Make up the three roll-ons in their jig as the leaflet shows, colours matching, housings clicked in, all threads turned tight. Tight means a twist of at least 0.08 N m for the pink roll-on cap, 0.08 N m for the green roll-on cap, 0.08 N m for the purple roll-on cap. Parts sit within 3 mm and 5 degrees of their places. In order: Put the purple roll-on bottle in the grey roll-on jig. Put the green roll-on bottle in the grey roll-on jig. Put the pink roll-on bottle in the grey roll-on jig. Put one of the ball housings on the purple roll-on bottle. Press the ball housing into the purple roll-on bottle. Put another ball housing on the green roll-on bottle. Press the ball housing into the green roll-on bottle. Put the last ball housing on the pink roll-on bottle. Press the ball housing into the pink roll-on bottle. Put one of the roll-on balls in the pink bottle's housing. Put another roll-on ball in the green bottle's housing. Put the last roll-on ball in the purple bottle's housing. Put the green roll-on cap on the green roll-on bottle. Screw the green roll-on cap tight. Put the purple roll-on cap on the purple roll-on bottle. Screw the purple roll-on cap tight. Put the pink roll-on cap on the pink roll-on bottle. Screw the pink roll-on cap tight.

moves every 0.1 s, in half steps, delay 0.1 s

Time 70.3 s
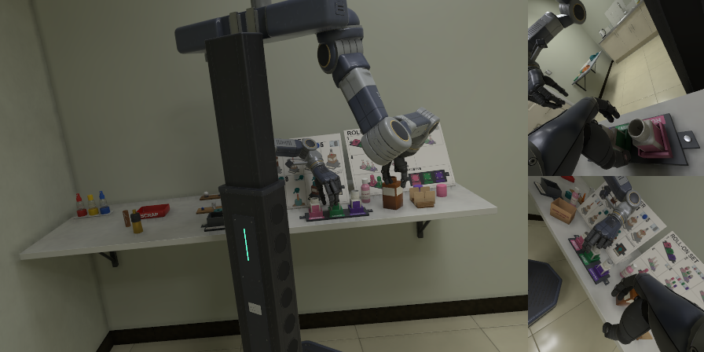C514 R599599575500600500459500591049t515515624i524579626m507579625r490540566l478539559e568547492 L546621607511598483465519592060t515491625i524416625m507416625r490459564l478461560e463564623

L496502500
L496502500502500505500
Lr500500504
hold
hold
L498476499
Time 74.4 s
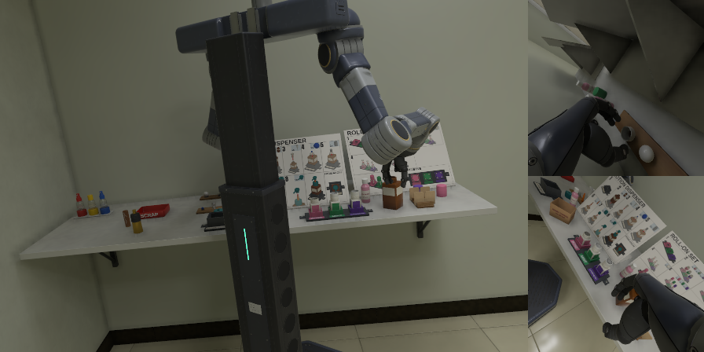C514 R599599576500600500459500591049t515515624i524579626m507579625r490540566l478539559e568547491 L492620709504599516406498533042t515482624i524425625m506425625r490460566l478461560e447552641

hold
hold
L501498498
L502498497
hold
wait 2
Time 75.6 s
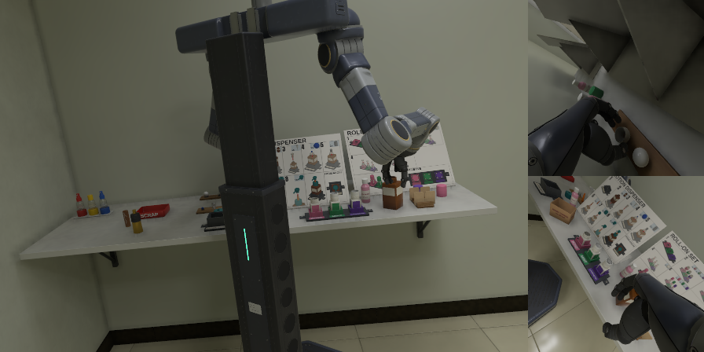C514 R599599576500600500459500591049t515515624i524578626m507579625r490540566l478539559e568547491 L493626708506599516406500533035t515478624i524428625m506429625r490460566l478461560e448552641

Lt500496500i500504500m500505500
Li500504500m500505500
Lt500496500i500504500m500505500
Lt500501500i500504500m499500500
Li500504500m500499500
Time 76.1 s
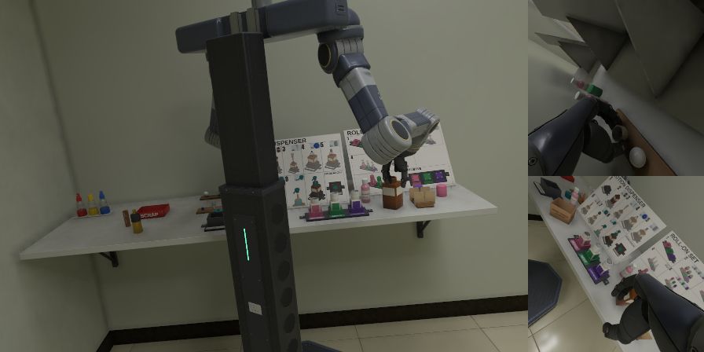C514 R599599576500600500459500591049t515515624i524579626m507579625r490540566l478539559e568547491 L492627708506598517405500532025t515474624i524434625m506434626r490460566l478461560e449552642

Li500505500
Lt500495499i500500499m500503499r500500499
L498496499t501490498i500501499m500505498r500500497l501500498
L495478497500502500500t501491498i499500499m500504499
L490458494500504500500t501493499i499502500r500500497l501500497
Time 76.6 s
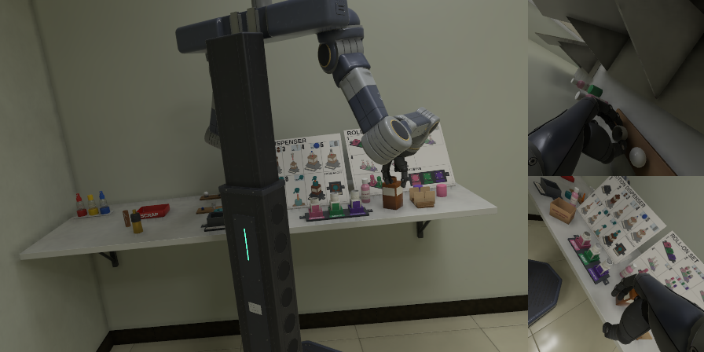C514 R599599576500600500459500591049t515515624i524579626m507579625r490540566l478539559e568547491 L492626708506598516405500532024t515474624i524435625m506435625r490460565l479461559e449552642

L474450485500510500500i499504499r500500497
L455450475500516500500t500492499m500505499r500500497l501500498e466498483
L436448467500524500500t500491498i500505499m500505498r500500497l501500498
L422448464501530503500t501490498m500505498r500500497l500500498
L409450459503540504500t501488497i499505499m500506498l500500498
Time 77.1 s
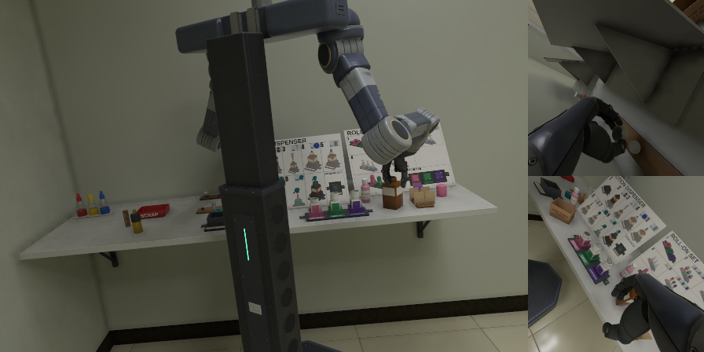C514 R599599576500600500459500591049t515515624i524579626m507579625r490540566l478539559e568547491 L481612702508598516411500547023t515473624i524436625m506435625r490460560l479461555e441552637

L402454455503550506500i499506498r500499497l500500498
L405464457507556508500l500499498
L416476462510562510500e458478493
L433486465513566509500i499505499r500499499l500499499e459478491
L451490461511566509500e454474488
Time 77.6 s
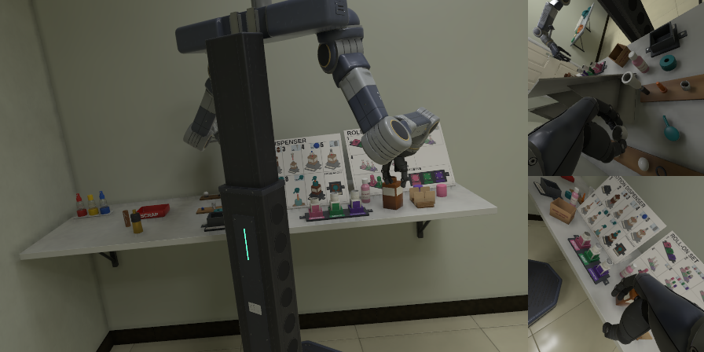C514 R599599576500600500459500591049t515515624i524579626m507579625r490540566l478539559e568547492 L457603691510598519446489583022t515473624i524436625m507435625r490459557l479460552e430549632

L467484452508566507500e442464484
L478476440506566506500m499506497r499499499l500499499e437452481
L489466425502566505500e435442482
L501460416497564505500e439432491
L513458411493564505500e446424507
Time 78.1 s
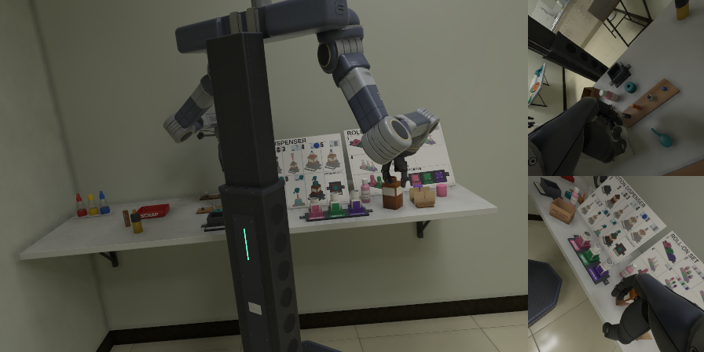C514 R599599576500600500459500591049t515515624i524579626m507579625r490540566l478539559e568547492 L451597675516597517506482598022t515473624i524436625m506436625r490458556l478458551e415538627

L523458412492564507500e459416528
L537464417492564507500e478414552
L550470422490564506500e506416581
L565482428490564506500e538430605
L578492433490564506500e575454621
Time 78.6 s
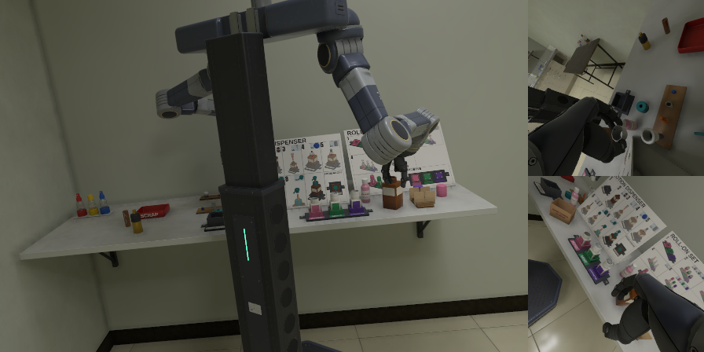C514 R599599575500600500459500591049t515515624i524579626m507579625r490540566l478539559e568547492 L460587652515599500563491577022t515473624i524436625m506436625r490458556l478458551e406516637

L589504437490562506500t501490498m500505499r500499500e605500613
L597514440491556504500t501489497e629534594
L603522438494546503500t501492498i499504499m501504499e649534582
L603528438496538503500e654538560
L605534439497532498500e649552528
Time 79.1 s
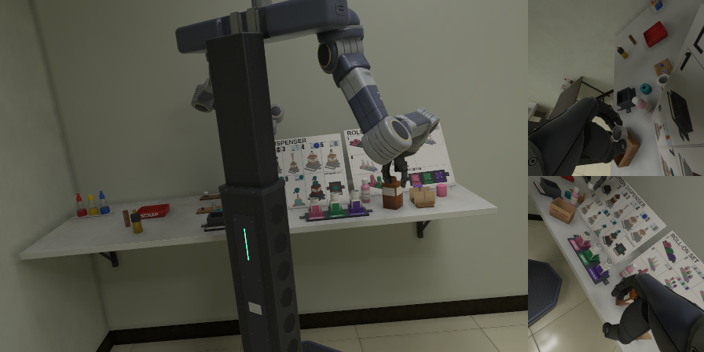C514 R599599576500600500459500591049t515515624i524579626m507579625r490540566l478539559e568547492 L486591634506599486593499536023t515473624i524436625m506435625r490457556l478458551e436516666

L604536441497528498500t500490498i499505499m500505498
L603536443499524497500t500489497i499506498m499506498
L601536442499522497500t501488497
L597536444499520497500
L592534450499516497500e609520460
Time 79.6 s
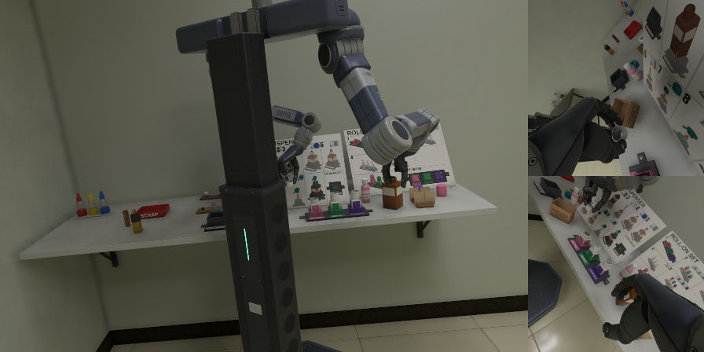C514 R599599575500600500459500591049t515515624i524579626m507579625r490540566l478539559e568547491 L514601618502599483599500512022t515473624i523436625m506436625r490457556l478458551e476530666

L575528459499512497500
L556522469499510497500
L537514479499506497500
L523508488499504497500t501490498i499504499m500505498
L513504493t500492498i500503499m500504498
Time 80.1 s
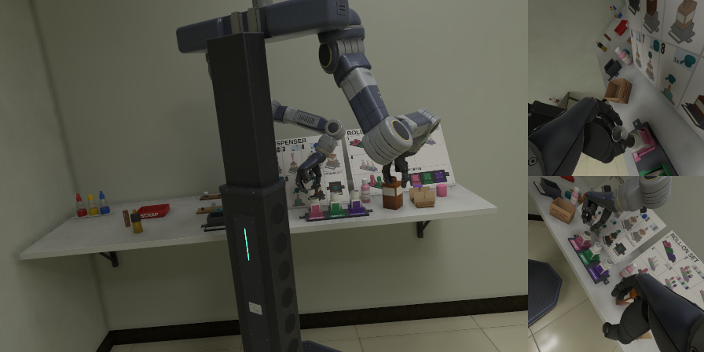C514 R599599575500600500459500591049t515515624i524579626m507579625r490540566l478539559e568547491 L531607609501598483600500502022t515473624i523436625m506436625r490457556l478458551e498534656

L506502497499502497500
L503500499
hold
hold
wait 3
L495500502
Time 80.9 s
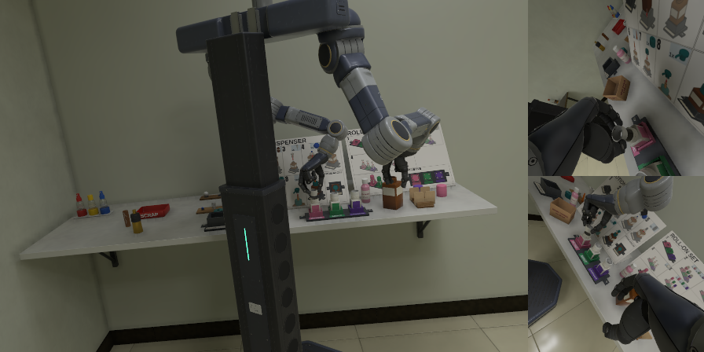C514 R599599575500600500459500591049t515515624i524579626m507579625r490540566l478539559e568547491 L533608609502598482600498501023t515473624i524436625m506435625r490457556l478458551e500534655

hold
L496500500
hold
hold
L498510499504500497500
L500520500506500497500
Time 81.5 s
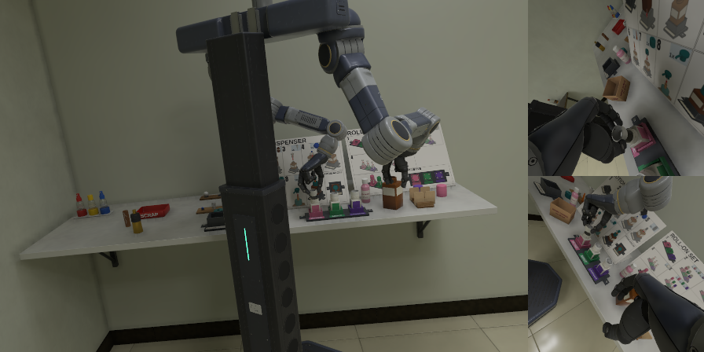C514 R599599575500600500459500591049t515515624i524579626m507579625r490540566l478539559e568547491 L532608609502598482600498501023t515473624i524436625m506435625r490457556l478458551e500534655

L500522500
L498518499501500498500
L496510500
hold
hold
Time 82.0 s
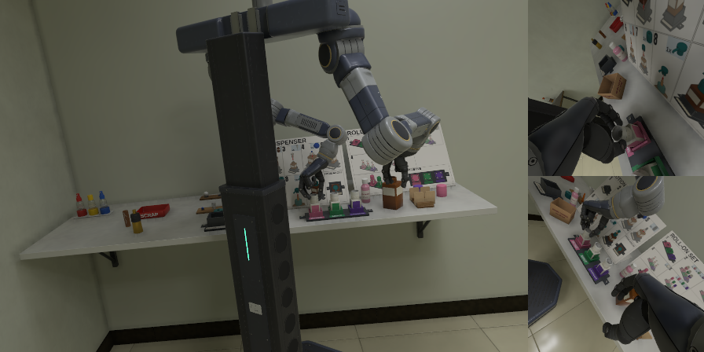C514 R599599575500600500459500591049t515515624i524579626m507579625r490540566l478539559e568547491 L533613609503599485600497501023t515474624i524436625m506436625r490457556l478458551e500535654

hold
L498500499500498500500t501496500i499502500m500502500
L498500499500496500500t500499500i500500501m500501500
Lt500501500i500498500m500498500
Lt500502500i500497500m500497500
Lt500503500i500496500m500496500
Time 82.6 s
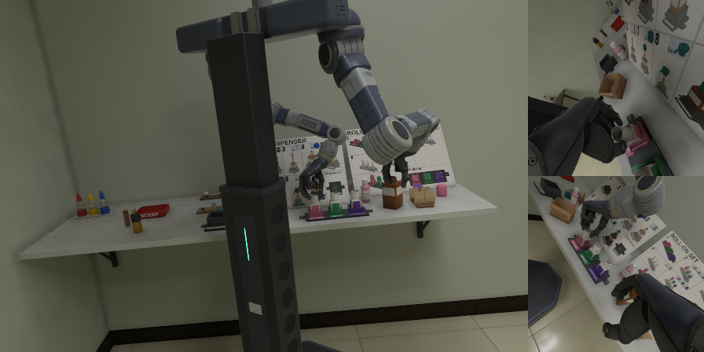C514 R599599575500600500459500591049t515515624i524579626m507579625r490540566l478539559e568547491 L533613609504599485600497503025t515475625i524435626m506435625r490457556l478458551e500536654

Lt500508500i500491500m500491500r500501502l500501501
Lt500515500i500484500m500484500r500503503l501503503
L497500501502500501500t500512500i500486500m500486500r500502506l501502505
L501500507506502506500i500491500r500501504l501501503
L504500514511504513500r500500503l500500502
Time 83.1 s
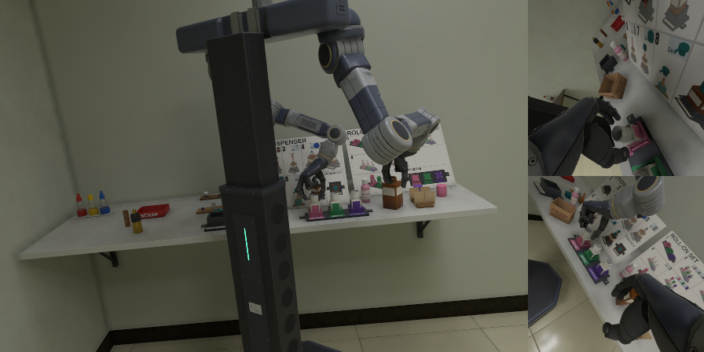C514 R599599575500600500459500591049t515515624i524579626m507579625r490540566l478539559e568547491 L533613609503599485600497503054t515488625i524419625m506419625r490460560l478461554e500536654

L506502517514502519500r500500502l500500502
L508506518516502520500r500500502
L506516517514502517500r500500502l501500502e540494469
L502526513509500512500r500500502l501500502
L499530506506500506500r500500502
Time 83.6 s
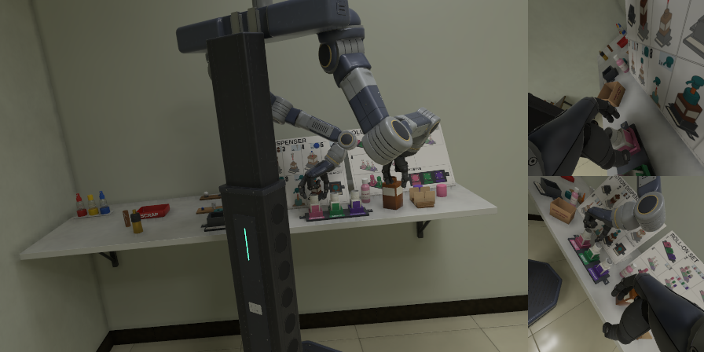C514 R599599575500600500459500591049t515515624i524579626m507579625r490540566l478539559e568547491 L534615614487599498599513501059t515491625i524416625m506416625r490460564l478461557e510534647

L497528501r500500502l500500502
L497516501l500500501
hold
hold
L499514502
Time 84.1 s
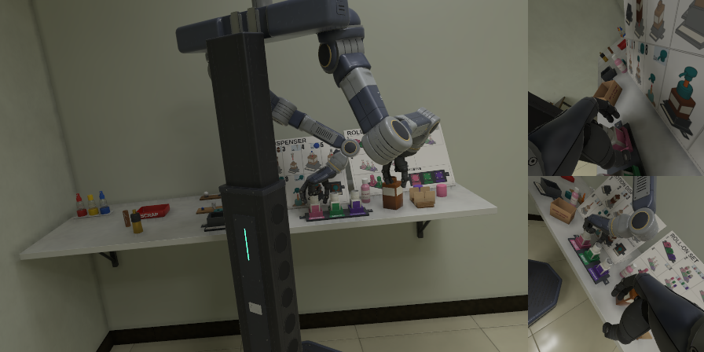C514 R599599575500600500459500591049t515515624i524579626m507579625r490540566l478539559e568547492 L534620615484599500599516501059t515491625i524416625m506416625r490460565l479461560e513536643

L499522502
L498528503
L498534503503500499500
L498536503r500501502
L498538503
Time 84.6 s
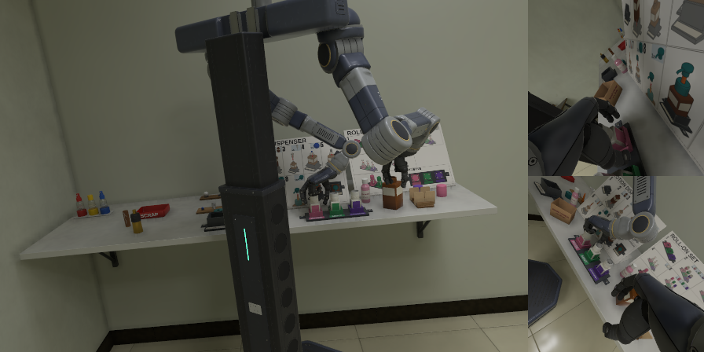C514 R599599575500600500459500591049t515515624i524579626m507579625r490540566l478539559e568547492 L534621615482598497598518500059t515491625i524416625m506416625r490459564l479461560e513536642

L498540503508498498500
L496536503508498498500
L496526503
L497514501508500493500
L497508501509500491500r500502503
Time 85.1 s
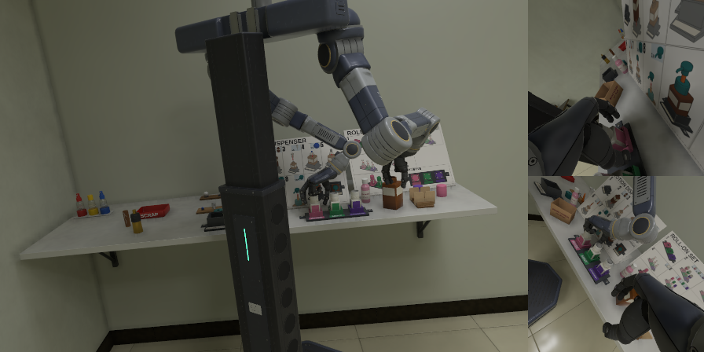C514 R599599575500600500459500591049t515515624i524579626m507579625r490540566l478539559e568547492 L534621615481598496598519500059t515491625i524416625m506416625r490459564l479461560e513537641

L497504501r500502503
L497504501r500502503
hold
Lr500501503
hold
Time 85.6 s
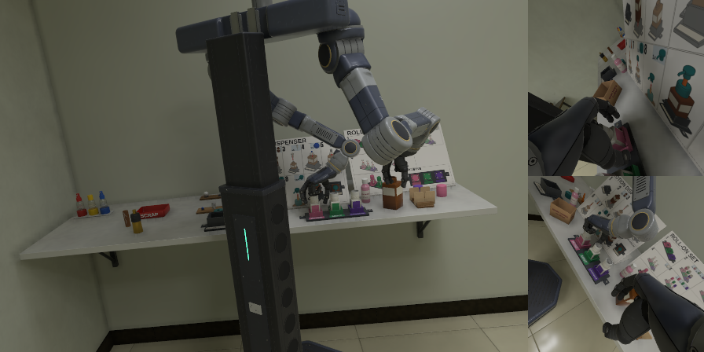C514 R599599575500600500459500591049t515515624i524579626m507579625r490540566l478539559e568547492 L534620615484599499599516501059t515491625i524416625m506416625r490461566l479461560e512536643

L497502501
L496480500r500500502e500488512
L496454500e498478524
L495436502501498498500e495470534
L490434506501494498500t500496500i500504500m500504500r500498498e494460540
L476442519501484498500t500490500i500505500m500505500e479458550
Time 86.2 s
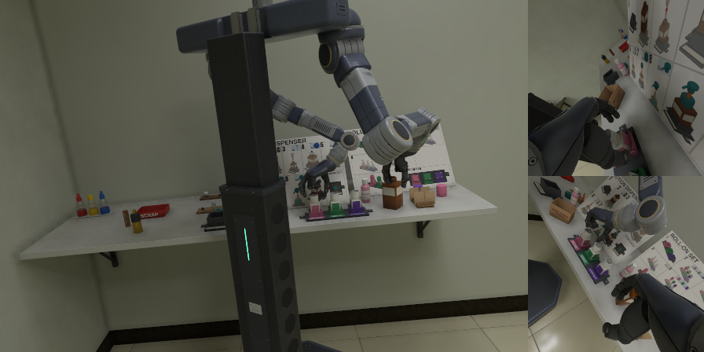C514 R599599575500600500459500591049t515515624i524579626m507579625r490540566l478539559e568547491 L534612616485599500599515502059t515491625i524416625m506416625r490461568l479461560e512532648

L462454536502470497500t500495500i500505500e455458564
L442460555503456495500t500496500i500505500m500505500e413464578
L424460568503444495500t500497500i500505500m500504500e374474579
L415460572501438494500t501500500i500501500m501500500e347478566
L411462570501436494500t501495499i500503500m500502500r500500499l500500499e338478545
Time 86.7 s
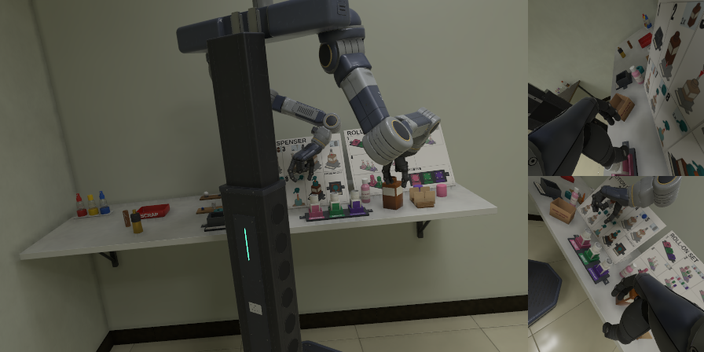C514 R599599575500600500459500591049t515515624i524578626m507579625r490540566l478539559e568547491 L522598627489599498593510534044t515483625i524424626m506423625r490460566l479461560e493522666

L412462563499436497500t500499500i500501500m500502500r500501500l501500500e341474524
L412460556498438499500t500496500i500503500r500500499e342472504
L407450552495438497500t500501500i500501500r500500501l500500501e338468483
L403442547491438495500i500499500e336462462
L397438541490438494500i500499500
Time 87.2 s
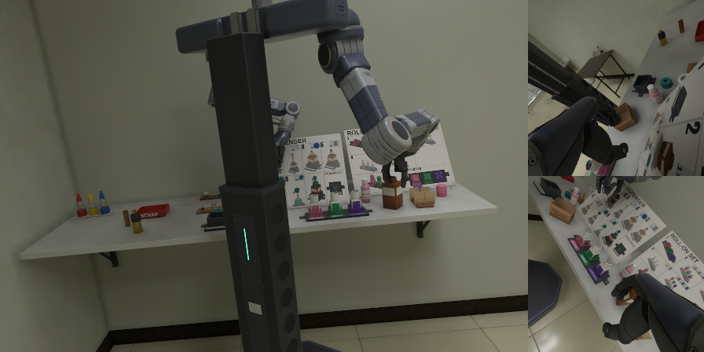C514 R599599575500600500459500591049t515515624i524579626m507579625r490540566l478539559e568547491 L501588642496600493563508577039t515480624i524426625m506425625r490460566l479461559e447514670

L395438538489438491500
L395444538491438491500r500500499e371468403
L395456540497438489500e394468398
L399478550505438491500e416478399
L408498559510438494500e440492410
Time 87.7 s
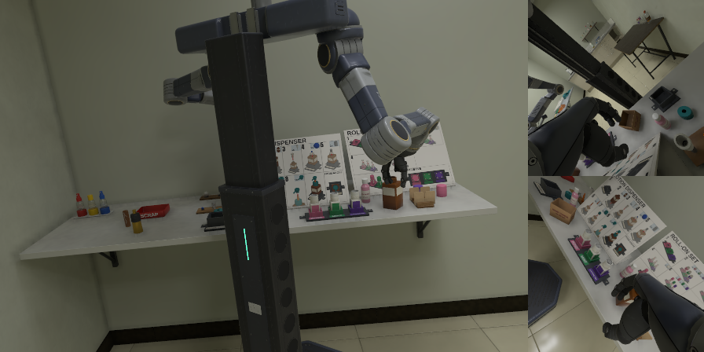C514 R599599576500600500459500591049t515515624i524578626m507579625r490540566l478539559e568547492 L470571655513598487504513599041t515481624i524426626m506426625r490460566l479461560e409505647

L420522566513436498500e464506432
L430542569513436501500e479518447
L444566567510438503500e494534469
L456582567505438503500e506548485
L464592565502436501500e515558494
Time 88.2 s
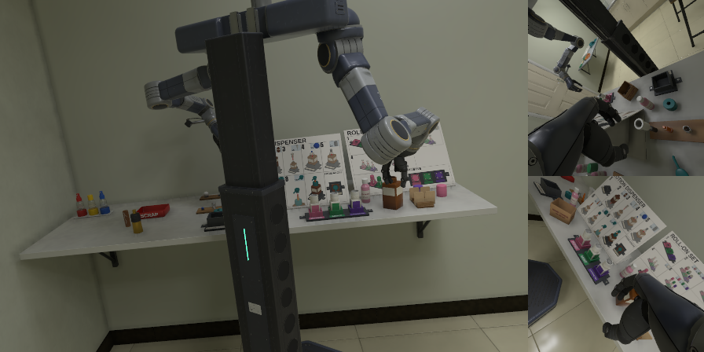C514 R599599575500600500459500591049t515515624i524579626m507579625r490540566l478539559e568547492 L449579674517598507446504584041t515481624i524426626m506426625r490460566l479461560e400508629

L467594564499436497500e520560497
L461588563501436498500e522556498
L452578562504434500500e519548495
L445564563506434501500
L437554561508434502500
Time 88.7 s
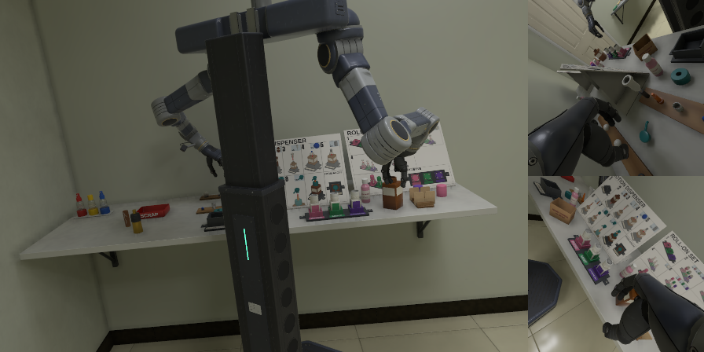C514 R599599576500600500459500591049t515515624i524579626m507579625r490540566l478539559e568547492 L437603692511598516407504537041t515481624i524426626m506426625r490460566l479461560e405523628

L435544560509434505500
L437538556509438505500
L447530546507448504500
L460524535505460503500
L475516525505472503500
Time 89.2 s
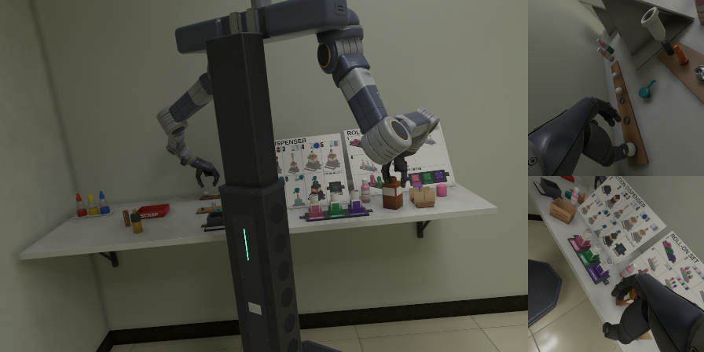C514 R599599576500600500459500591049t515515624i524579626m507579625r490540566l478539559e568547492 L419616708496597524402501479041t515481624i524426626m506426625r490460566l479461560e410532628

L483510514503480502500
L493504505502490501500
hold
L501498498
hold
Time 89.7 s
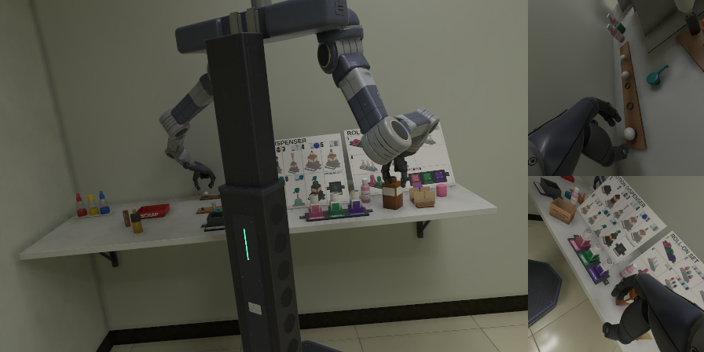C514 R599599576500600500459500591049t515515624i524579626m507579625r490540566l478539559e568547492 L415619711491597525407501464041t515481624i524426626m506426625r490460566l479461560e411534628

hold
hold
L503498499
L504498497
L504498497
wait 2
L501516498
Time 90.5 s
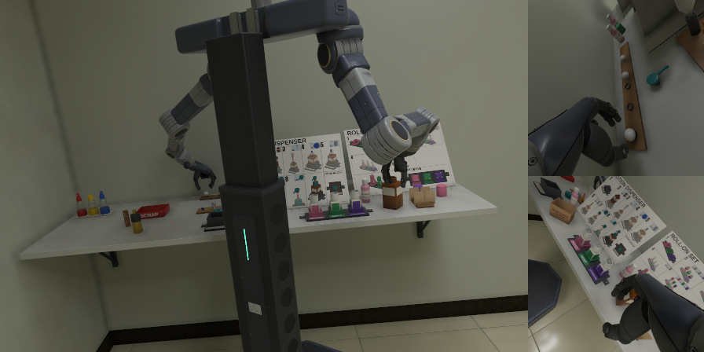C514 R599599576500600500459500591049t515515624i524579626m507579625r490540566l478539559e568547492 L415619712491597525407501464041t515481624i524426626m506426625r490460566l479461560e411534628

L499534497t500496500i500505500m500503500
L501538498499500502500t500495500m500504500
L500532500i500506500m500504500
L501520498t500496500i500506500m500504500
Lt500497500i500506500m500504500
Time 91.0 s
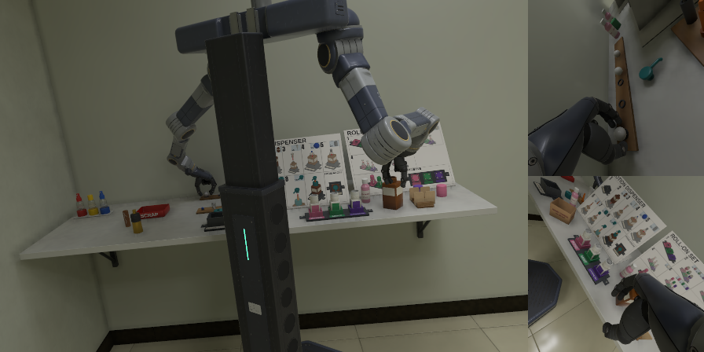C514 R599599576500600500459500591049t515515624i524578626m507579625r490540566l478539559e568547492 L415627711491597524407500464031t515477624i524432626m506430625r490460566l479461560e416537632

Lt499497500i500506500m500504500
Lt499496500i500506500m500504500
Lt500496500i500506500m500504500
Lt500496500m500504500
Lt500501500i499501499m500504500
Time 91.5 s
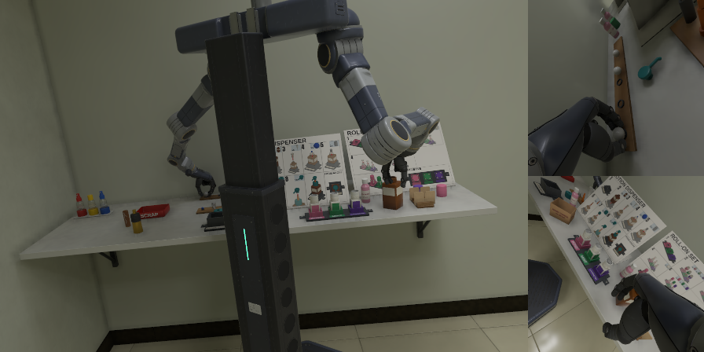C514 R599599576500600500459500591049t515515624i524579626m507579625r490540566l478539559e568547492 L415627711490597524407500464020t515473624i524439626m506436625r490460566l479461560e417537632

Lt500497500i499504499m500501500l500500499
Lt501492498i499506498m500501499r500500499l500500498
Lt501490498m500502499r500500497l501500497
L497500498
Lt501490498i499507499m500504499r500500497l501499497
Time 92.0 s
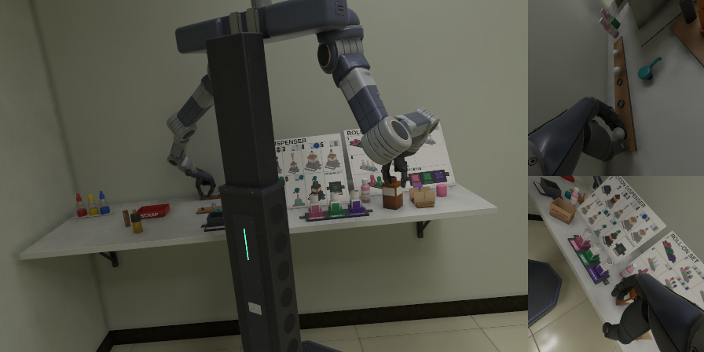C514 R599599576500600500459500591049t515515624i524579626m507579625r490540566l478539559e568547492 L415627711490597524407500464019t515472624i524440626m506436625r490460564l479461558e417537632

Li499507498r500500497
L498498499t501490497i498508497m500505498r500500497l501500498
Lt501489497i498508497m500506498r500500497l500500498
L498500499t502488497l500500498
Lr500499497l500500498
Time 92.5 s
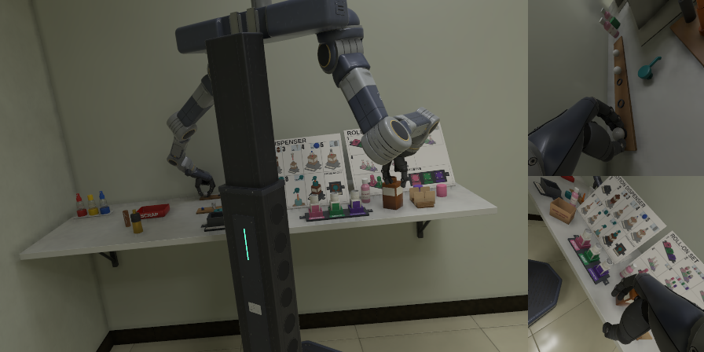C514 R599599576500600500459500591049t515515624i524579626m507579625r490540566l478539559e568547492 L415627711490597524407500464018t514472624i524441626m506437625r490460560l479460554e417537633

Ll500499498
L501488498e489490496
L502470497500502500500r499499499
L508456486499514497500
L519452474496528495500r500499499l500499499
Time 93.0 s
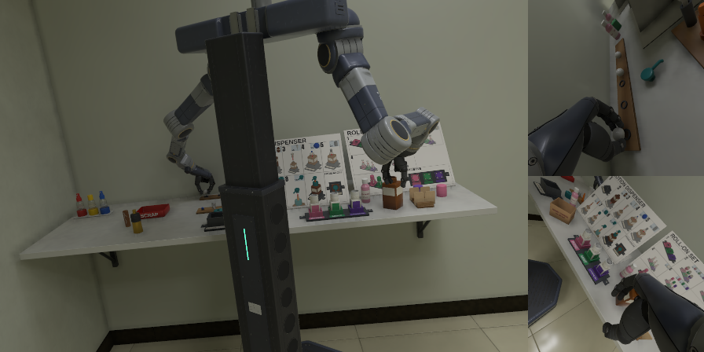C514 R599599576500600500459500591049t515515624i524579626m507579625r490540566l478539559e568547492 L415623711491597524406500466018t515472624i524441626m506437625r490459557l479459552e414535631

L529448464493542496500
L540444453490554497500
L547440448488562498500r499498499e480460512
L549442445488564498500e483458518
L550442443488566498500e488460514
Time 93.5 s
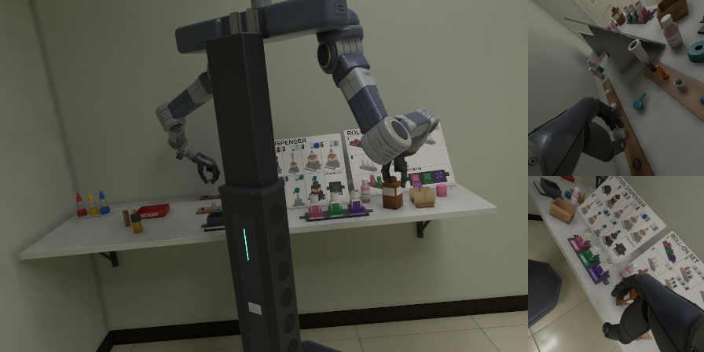C514 R599599576500600500459500591049t515515624i524579626m507579625r490540566l478539559e568547492 L424610701502598519400501506018t515472624i524441626m506437625r490458556l478458551e408527630

L551440441489566499500e490466515
L551438437491568500500e489464512
L552436435492568498500e490464510
L557432431495566497500e487462507
L560428426497564496500e487464502
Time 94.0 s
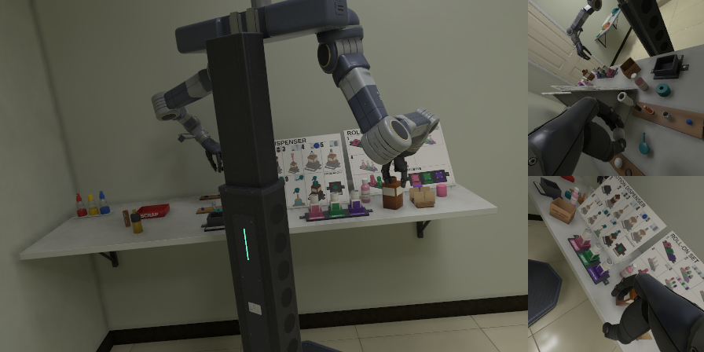C514 R599599576500600500459500591049t515515624i524579626m507579625r490540566l478539559e568547492 L440592683511599505427505568018t515472624i524441626m506437625r490457556l478458551e404517632

L562432425498560495500e489468499
L565440424502556492500e493474501
L569460429504548493500e496484503
L572484437506540497500e505496512
L580508442509536500500e517510528
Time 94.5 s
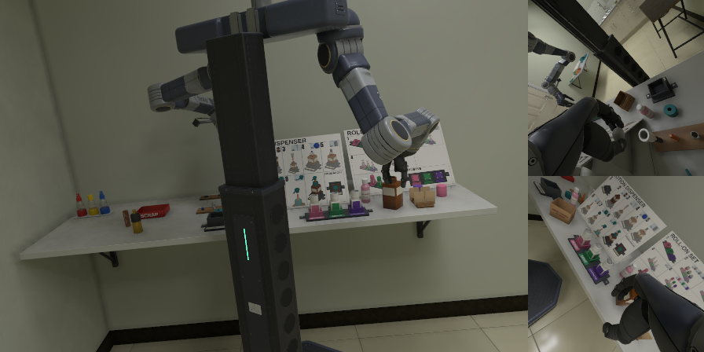C514 R599599575500600500459500591049t515515624i524579626m507579625r490540566l478539559e568547492 L458577663516599500471505596018t515472624i524441626m506437625r490457556l478458551e402509632

L591528443511534504500e530522544
L599540445509536505500e549532564
L602542447504538505500e571538578
L602542447501542507500e593540588
L602540444498546508500e615542586
